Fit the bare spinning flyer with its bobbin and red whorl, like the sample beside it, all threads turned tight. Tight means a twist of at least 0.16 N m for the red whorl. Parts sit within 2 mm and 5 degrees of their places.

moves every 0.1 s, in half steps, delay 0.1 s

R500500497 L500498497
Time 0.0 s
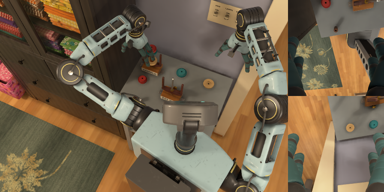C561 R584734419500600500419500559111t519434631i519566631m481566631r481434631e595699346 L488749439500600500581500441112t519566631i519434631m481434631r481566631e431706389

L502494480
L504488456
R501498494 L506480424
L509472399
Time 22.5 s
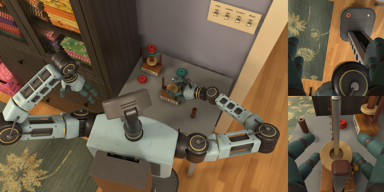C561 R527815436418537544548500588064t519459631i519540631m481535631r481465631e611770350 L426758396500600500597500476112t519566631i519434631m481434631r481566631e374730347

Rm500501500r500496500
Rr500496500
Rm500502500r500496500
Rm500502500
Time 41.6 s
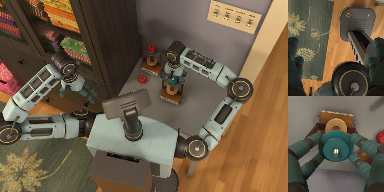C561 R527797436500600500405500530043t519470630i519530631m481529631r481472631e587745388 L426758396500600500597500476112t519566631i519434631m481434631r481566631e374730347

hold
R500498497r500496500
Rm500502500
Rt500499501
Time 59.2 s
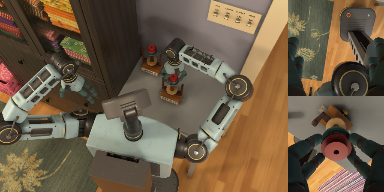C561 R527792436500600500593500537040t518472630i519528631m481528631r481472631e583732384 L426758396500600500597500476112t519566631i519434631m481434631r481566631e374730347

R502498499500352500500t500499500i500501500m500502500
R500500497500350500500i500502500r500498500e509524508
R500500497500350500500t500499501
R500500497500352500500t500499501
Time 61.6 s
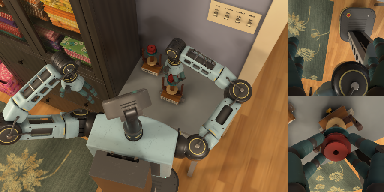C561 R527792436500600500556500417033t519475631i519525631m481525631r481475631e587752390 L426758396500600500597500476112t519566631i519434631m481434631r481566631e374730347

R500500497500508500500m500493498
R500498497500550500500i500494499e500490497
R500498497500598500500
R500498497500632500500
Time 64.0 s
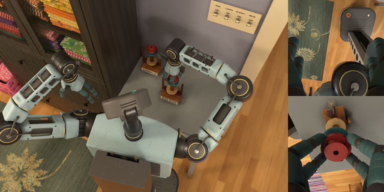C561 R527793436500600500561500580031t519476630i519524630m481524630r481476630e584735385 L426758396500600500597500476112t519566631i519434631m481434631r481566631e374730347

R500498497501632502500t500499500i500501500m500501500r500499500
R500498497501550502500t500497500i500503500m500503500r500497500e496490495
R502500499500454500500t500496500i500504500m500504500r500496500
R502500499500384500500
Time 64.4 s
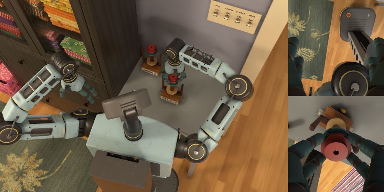C561 R527792436500600500600500508035t519474631i519526630m481526631r481475630e583731383 L426758396500600500597500476112t519566631i519434631m481434631r481566631e374730347

R502500499500358500500e510526510
R502498499500352500500t500499500
R500498497500352500500t500498500i500501500m500502500r500498500
R500500497500352500500i500502500e507524509
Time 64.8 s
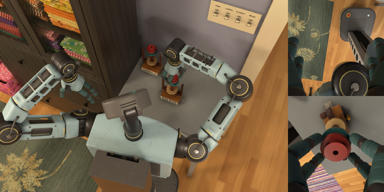C561 R527793436500600500575500566040t519472631i519528630m481529631r481472630e584735385 L426758396500600500597500476112t519566631i519434631m481434631r481566631e374730347

R500500497500352500500
R500500497500350500500
R500500497500350500500i500501501r500499501e505522506
R502500499500352500500
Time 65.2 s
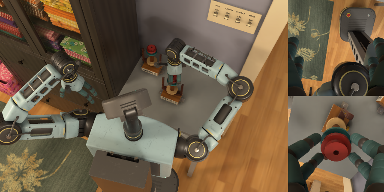C561 R527792436500600500496500600043t519470631i519530630m481530631r481470630e586739386 L426758396500600500597500476112t519566631i519434631m481434631r481566631e374730347

R502500499500352500500
R500498497500352500500e503520508
R500498497500350500500
R500498497500350500500e502516506
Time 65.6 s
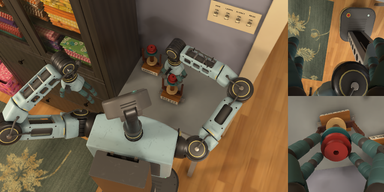C561 R527793436500600500413500549044t519470631i519531631m481530631r481469631e586743388 L426758396500600500597500476112t519566631i519434631m481434631r481566631e374730347

R500500497500352500500
R500500500502352499500e501514504
R500500497502352499500
R500500497500350500500
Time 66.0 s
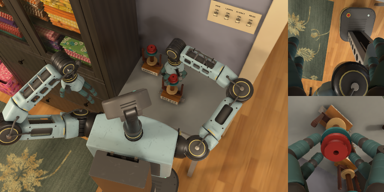C561 R527793436500600500407500463044t519470631i519531631m481530631r481469631e587747389 L426758396500600500597500476112t519566631i519434631m481434631r481566631e374730347

R500500497500352500500e501514504
R500498497500352500500
R500498497500352500500t500504501i500495500m500495501r500505500
R500498497500350500500e499516506
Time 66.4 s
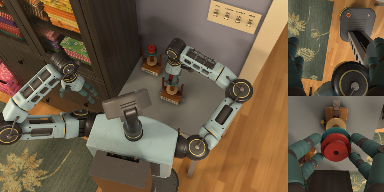C561 R527793436500600500461500408044t519470631i519531631m481530631r481469631e587749389 L426758396500600500597500476112t519566631i519434631m481434631r481566631e374730347

R502500499500358500500t500505500i500495500m500495500r500506500
R502500499501400502500t500502499i500497499m500497499r500504499
Rt500505499i500492498m500492498r500508498
Rt499508498i500488497m500487497r500512497
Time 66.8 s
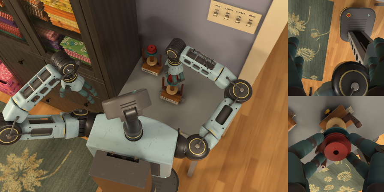C561 R527792436500600500545500411035t519474631i519526631m481526631r481474631e587752390 L426758396500600500597500476112t519566631i519434631m481434631r481566631e374730347

R500498497502498499500t499509498i500487497m500486497r500513497
Ri500489497m500487496
R500498497500508500500
R500498497500550500500
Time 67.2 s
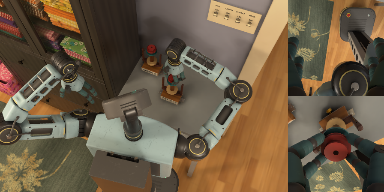C561 R527793436500600500556500417031t519476631i519523631m481524631r481477631e587752390 L426758396500600500597500476112t519566631i519434631m481434631r481566631e374730347

R500498497500598500500e500488497
R500498497500632500500
R500500497500644500500e499482496
R502500499500648500500
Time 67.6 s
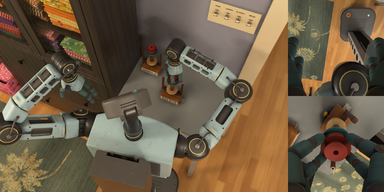C561 R527793436500600500514500401031t519476631i519523631m481524631r481477631e587751390 L426758396500600500597500476112t519566631i519434631m481434631r481566631e374730347

R502498499500650500500e498480494
R502498499500650500500
R500498497500648500500e498480494
R500498497500648500500
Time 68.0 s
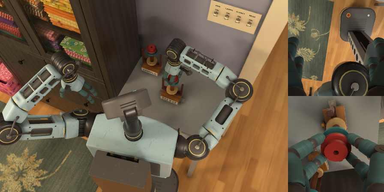C561 R527793436500600500440500420031t519476631i519523631m481524631r481477631e587748389 L426758396500600500597500476112t519566631i519434631m481434631r481566631e374730347

R500500497500648500500e498480494
R500498497500650500500
R500498497501650502500e497478492
R500498497501650502500
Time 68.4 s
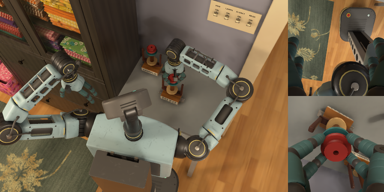C561 R527793436500600500400500508031t519476631i519523631m481524631r481477631e586745388 L426758396500600500597500476112t519566631i519434631m481434631r481566631e374730347

R500498497501648502500
R500500497498648501500e495478494
R500500497498648501500
R500498497500650500500
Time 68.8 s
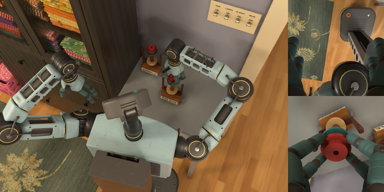C561 R527793436500600500444500583031t519476631i519523631m481524631r481477631e586742387 L426758396500600500597500476112t519566631i519434631m481434631r481566631e374730347

R500498497500650500500e495476491
R500498497500650500500
R500500497501648502500e491472489
R500500497502648499500
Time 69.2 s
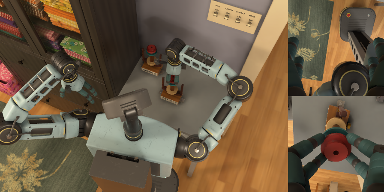C561 R527793436500600499531500595031t519476631i519523631m481524631r481477631e585737386 L426758396500600500597500476112t519566631i519434631m481434631r481566631e374730347

R500498497502648499500t500505499i500492498m500491498r500508498
R500498497500650500500t500502499i500497499m500497499r500503499e490472490
R502498499501634502500t500499500i500501500m500501500r500499500
R502500499501550502500t500497500i500503500m500503500r500497500
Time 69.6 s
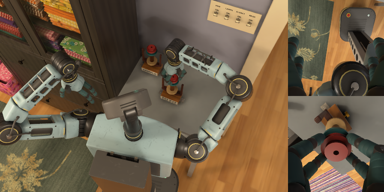C561 R527793436500600500593500536032t519476631i519524631m481525631r481477631e583733384 L426758396500600500597500476112t519566631i519434631m481434631r481566631e374730347

R502500499500454500500t500495500i500505500m500505500r500495500e502508503
R500500497500384500500t500494500i500506500m500505500r500493500
R502498499500358500500t500497500r500495500
R500498497500352500500i500502500e510526510
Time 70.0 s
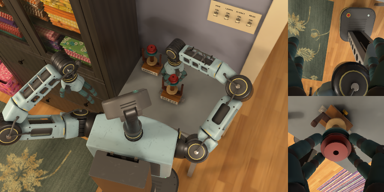C561 R527793436500600500593500537041t519471631i519528631m481529631r481472631e583733384 L426758396500600500597500476112t519566631i519434631m481434631r481566631e374730347

R500498497502350499500r500499500
R500500497502350499500
R500500497500352500500e506524508
R502500499500352500500
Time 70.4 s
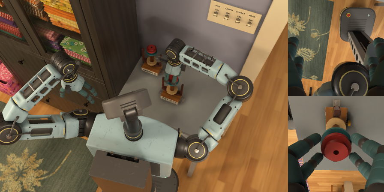C561 R527793436500600500529500596044t519470631i519530631m481531631r481469631e585738386 L426758396500600500597500476112t519566631i519434631m481434631r481566631e374730347

R502500499500352500500e505520506
R502500499500350500500
R500500497500350500500e503520508
R500500497500352500500
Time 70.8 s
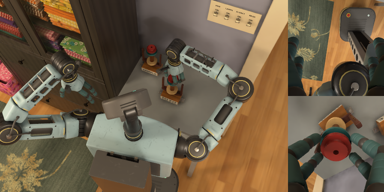C561 R527793436500600500443500582044t519470631i519530631m481531631r481469631e586742387 L426758396500600500597500476112t519566631i519434631m481434631r481566631e374730347

R500498497500352500500
R500498497500352500500e501516507
R502500499502350499500
R500500497502350499500
